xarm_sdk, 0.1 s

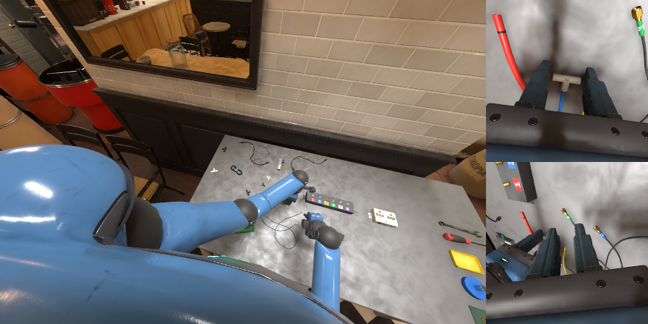R 433 -157 87, 53 13 -84, -82 -19 -54, 22. L 536 -61 13, 0 0 -100, -100 -10 0, 43. Base. Camera 99 28 855, 55 23 -80, 38 -92 0
right.set_servo_cartesian([432.9, -156.8, 86.7, -147.1, 0.1, -76.6])
right.set_gripper_position(197)
left.set_servo_cartesian([536.5, -61.4, 12.5, -180.0, -0.1, -84.5])
left.set_gripper_position(387)
base.move(0.0, 0.0, 0.0)

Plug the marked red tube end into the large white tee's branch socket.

left.set_servo_cartesian([536.6, -61.4, 20.2, -180.0, -0.1, -84.5])
left.set_gripper_position(487)
base.move(0.0, 0.2, 0.0)
